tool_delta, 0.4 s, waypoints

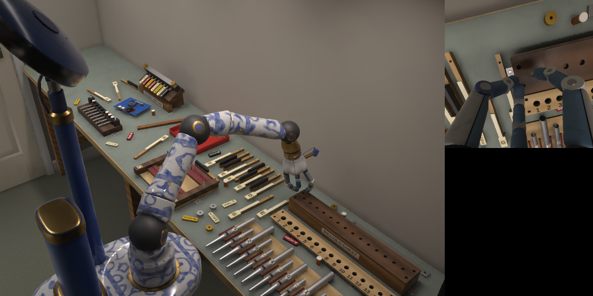R 263 1057 1277, 22 98 3, -9 5 -99, 18, tips 0 -8 147, 29 17 147, -7 5 147. Base. Camera 1153, -1 57 82, 100 2 0

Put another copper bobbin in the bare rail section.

R590534525500500555500t500500500i500500500m501500500 B500500500
